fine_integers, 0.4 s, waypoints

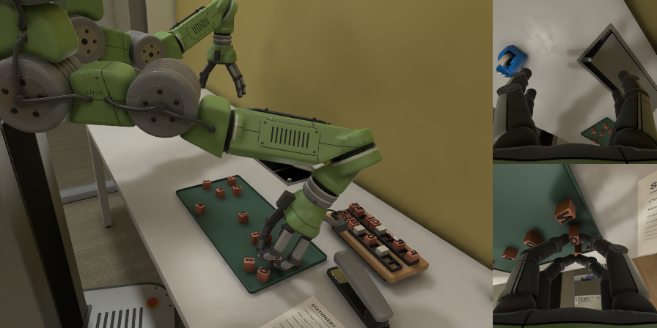R 408 -246 38, -46 7 -89, -16 -99 0, 10, tips 18 -14 146, 18 12 146, -18 7 143, -18 -7 143. L 409 421 162, 0 0 -100, 86 -50 0, 126, tips 18 74 147, 18 -74 147, -18 -74 147, -18 74 147. Base. Camera 233 -716 504, 21 85 -48, 98 -21 6
40805,-24560,3770,-30080,2410,7383,975,1842,-1357,14586,1842,1217,14576,-1842,700,14343,-1842,-658,14350,40943,42118,16158,-27219,-15677,23,12610,1842,7400,14658,1842,-7406,14655,-1842,-7406,14655,-1842,7407,14654,0,0,0

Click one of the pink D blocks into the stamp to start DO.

40968,-24682,7290,-30235,1894,7284,0,1842,-820,14363,1842,345,14297,-1842,390,14306,-1842,-351,14312,40913,42130,16171,-27223,-15678,17,12610,1842,7400,14657,1842,-7406,14654,-1842,-7406,14654,-1842,7408,14653,4,-2,0
